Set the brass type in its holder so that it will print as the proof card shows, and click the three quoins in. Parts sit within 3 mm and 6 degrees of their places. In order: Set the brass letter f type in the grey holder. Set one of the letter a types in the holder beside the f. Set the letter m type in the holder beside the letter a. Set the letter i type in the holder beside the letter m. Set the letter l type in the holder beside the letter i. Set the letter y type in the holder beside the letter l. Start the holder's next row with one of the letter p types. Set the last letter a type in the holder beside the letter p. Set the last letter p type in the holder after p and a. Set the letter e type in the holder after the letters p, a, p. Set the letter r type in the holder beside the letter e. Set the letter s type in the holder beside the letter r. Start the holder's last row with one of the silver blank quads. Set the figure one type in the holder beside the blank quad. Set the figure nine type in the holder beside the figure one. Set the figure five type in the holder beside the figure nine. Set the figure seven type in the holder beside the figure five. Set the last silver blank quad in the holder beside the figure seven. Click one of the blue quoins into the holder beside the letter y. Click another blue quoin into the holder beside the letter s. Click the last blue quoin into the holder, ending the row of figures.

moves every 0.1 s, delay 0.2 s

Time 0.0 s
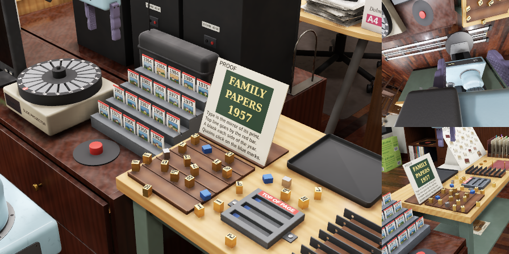C532 R446616536500600499571500429072e412531469

hold
B500495500
B500483500
B500468500
B500456500
B500449501
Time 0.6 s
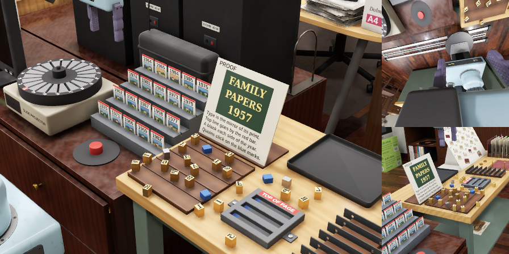C532 R451616531500600499571500429072e417531464

B500448501
B500454500
B500466500
B500481500
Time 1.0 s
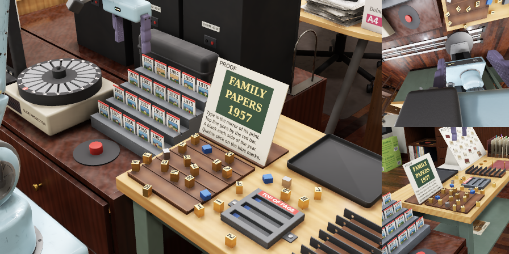C532 R467616515500600500571500429072e433531449

hold
hold
hold
hold
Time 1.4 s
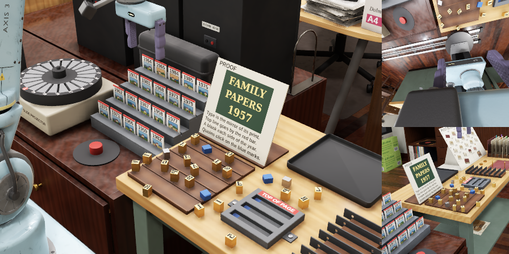C532 R470616512500600499571500429072e436531445

hold
hold
R503503499500501500460
R509507497500504500460
R522520493500510500460
